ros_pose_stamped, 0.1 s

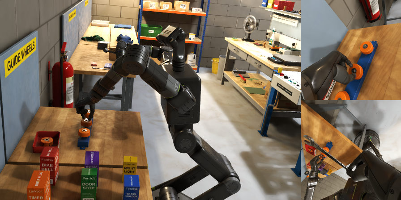R 336 -333 225, -1 100 0, 0 0 -100, 0, tips 15 40 123, 17 50 125, 6 45 63, -10 43 56, -22 42 51. L 489 54 82, 0 0 -100, -81 59 0, 11, tips 14 -28 124, 15 -66 126, 6 -43 74, -10 -40 66, -22 -39 59. Base. Camera 372 1543 782, -13 -92 -36, -99 10 10
right_pose: {position: {x: 0.3365, y: -0.3331, z: 0.2249}, orientation: {x: -0.707, y: -0.002, z: 0.002, w: 0.707}}
right_gripper: {position: 0.0000}
right_thumb: {thumb_x: 0.0155, thumb_y: 0.0396, thumb_z: 0.1234}
right_index: {index_x: 0.0168, index_y: 0.0500, index_z: 0.1252}
right_middle: {middle_x: 0.0064, middle_y: 0.0446, middle_z: 0.0629}
right_ring: {ring_x: -0.0100, ring_y: 0.0430, ring_z: 0.0560}
right_little: {little_x: -0.0221, little_y: 0.0421, little_z: 0.0506}
left_pose: {position: {x: 0.4892, y: 0.0537, z: 0.0817}, orientation: {x: -0.454, y: 0.891, z: 0.002, w: 0.001}}
left_gripper: {position: 0.0110}
left_thumb: {thumb_x: 0.0144, thumb_y: -0.0285, thumb_z: 0.1242}
left_index: {index_x: 0.0153, index_y: -0.0657, index_z: 0.1257}
left_middle: {middle_x: 0.0061, middle_y: -0.0432, middle_z: 0.0739}
left_ring: {ring_x: -0.0097, ring_y: -0.0400, ring_z: 0.0657}
left_little: {little_x: -0.0215, little_y: -0.0394, little_z: 0.0595}
base: {forward: 0.0000, left: 0.0000, turn_left: 0.000}

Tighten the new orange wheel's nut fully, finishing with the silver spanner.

right_pose: {position: {x: 0.3366, y: -0.3327, z: 0.2248}, orientation: {x: -0.707, y: -0.002, z: 0.002, w: 0.707}}
right_thumb: {thumb_x: 0.0178, thumb_y: 0.0696, thumb_z: 0.1085}
right_index: {index_x: 0.0231, index_y: 0.0204, index_z: 0.1089}
right_middle: {middle_x: 0.0065, middle_y: 0.0441, middle_z: 0.0632}
right_ring: {ring_x: -0.0102, ring_y: 0.0424, ring_z: 0.0559}
right_little: {little_x: -0.0217, little_y: 0.0421, little_z: 0.0505}
left_pose: {position: {x: 0.4895, y: 0.0540, z: 0.0817}, orientation: {x: -0.558, y: 0.830, z: 0.000, w: 0.001}}
left_thumb: {thumb_x: 0.0145, thumb_y: -0.0283, thumb_z: 0.1242}
left_index: {index_x: 0.0151, index_y: -0.0651, index_z: 0.1256}
left_middle: {middle_x: 0.0061, middle_y: -0.0433, middle_z: 0.0733}
left_ring: {ring_x: -0.0097, ring_y: -0.0401, ring_z: 0.0656}
left_little: {little_x: -0.0214, little_y: -0.0393, little_z: 0.0595}
base: {forward: 0.0000, left: -0.0001, turn_left: 0.000}
